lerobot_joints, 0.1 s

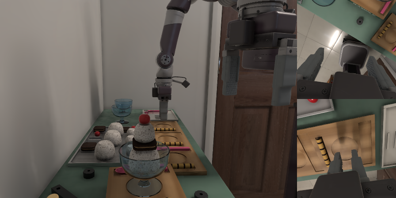R joints 17 49 29 89 1 13 3, 422 -296 55, 0 1 -100, -35 -94 0, 23. L joints 0 32 22 86 0 40 0, 495 187 220, 0 0 -100, 0 -100 0, 94. Torso joints 807. Base. Camera 797 450 272, -38 -91 -18, -92 38 1
{"right_j1.pos": 16.8, "right_j2.pos": 48.9, "right_j3.pos": 28.9, "right_j4.pos": 89.4, "right_j5.pos": 1.2, "right_j6.pos": 13.0, "right_j7.pos": 2.5, "right_grip.pos": 24, "left_j1.pos": -0.3, "left_j2.pos": 31.9, "left_j3.pos": 22.3, "left_j4.pos": 86.0, "left_j5.pos": 0.0, "left_j6.pos": 39.9, "left_j7.pos": 0.3, "left_grip.pos": 100, "t1.pos": 807.5, "forward.pos": 0.0, "left.pos": 0.0, "turn_left.pos": 0.0}

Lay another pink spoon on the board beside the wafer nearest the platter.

{"right_j1.pos": 26.2, "right_j2.pos": 48.7, "right_j3.pos": 28.8, "right_j4.pos": 89.3, "right_j5.pos": 0.3, "right_j6.pos": 13.3, "right_j7.pos": -6.4, "right_grip.pos": 20, "left_j1.pos": -0.3, "left_j2.pos": 31.9, "left_j3.pos": 22.3, "left_j4.pos": 86.0, "left_j5.pos": -0.1, "left_j6.pos": 39.9, "left_j7.pos": 0.4, "left_grip.pos": 100, "t1.pos": 807.4, "forward.pos": 0.0, "left.pos": 0.0, "turn_left.pos": 0.0}
